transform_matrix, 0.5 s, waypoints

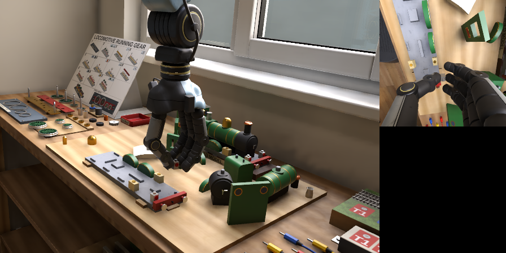R 602 -88 88, 5 0 -100, 100 5 5, 8, tips 0 -16 176, 30 11 177, 0 16 179, -30 11 177. Camera 260 -745 397, 47 83 -30, 88 -47 7
matrix: -0.054 0.997 0.055 0.602 0.999 0.054 0.003 -0.088 0.000 0.055 -0.999 0.088; gripper: 0.008; thumb: 0.000 -0.016 0.176; index: 0.030 0.011 0.177; middle: 0.000 0.016 0.179; ring: -0.030 0.011 0.177

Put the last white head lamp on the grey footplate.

matrix: -0.224 0.973 0.054 0.588 0.975 0.224 0.008 -0.127 -0.004 0.054 -0.999 0.057; gripper: 0.000; thumb: 0.000 -0.014 0.175; index: 0.030 0.012 0.178; middle: 0.000 0.011 0.177; ring: -0.030 0.012 0.178
